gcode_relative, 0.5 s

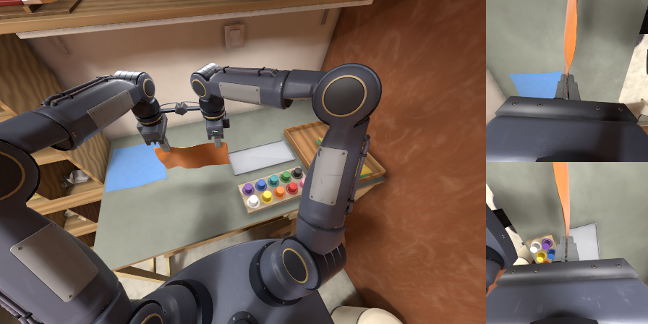R 478 -91 215, 0 1 -100, 98 -22 0, 2. L 516 82 215, 1 0 -100, -98 21 0, 2. Base. Camera 43 -26 674, 57 -21 -80, -34 -94 0

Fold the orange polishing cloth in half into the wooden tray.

T1 G91 G1 X-0.4 Y-0.5 Z0.2 A-0.2 B-0.4 C0.1 S0.9
T2 G91 G1 X0.0 Y-0.1 Z0.3 A-0.1 B0.1 C-0.4 S0.4
M100 (base) -18.2 -1.0 -7.6
